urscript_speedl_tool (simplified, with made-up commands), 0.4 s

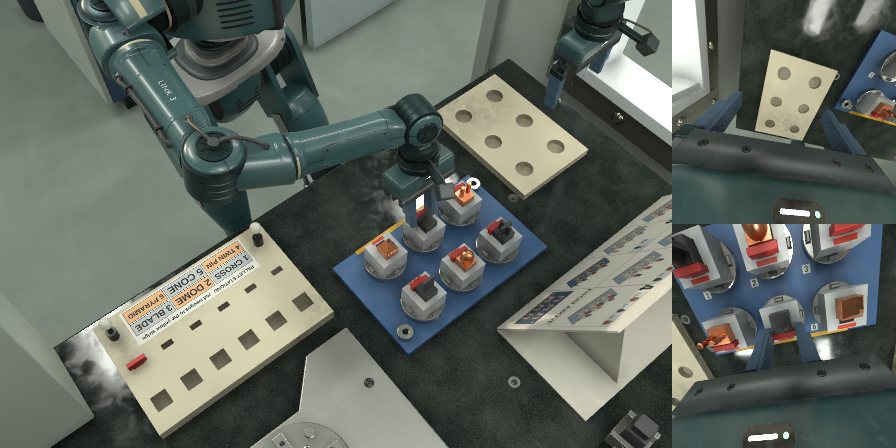R 119 1002 650, 10 99 -13, -79 -1 -61, 31. L 385 901 845, 0 100 0, -76 0 -65, 110. Base. Camera 1085, -2 85 53, 100 2 0

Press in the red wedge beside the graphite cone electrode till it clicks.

right: speedl(in_tool([0.002, 0.000, -0.010, 0.00, 0.00, 0.00]), a=5)
right: rq_move(255)
left: speedl(in_tool([0.000, 0.000, 0.000, 0.00, 0.00, 0.00]), a=5)
left: rq_move(0)
set_base([0.000, 0.000, 0.000])
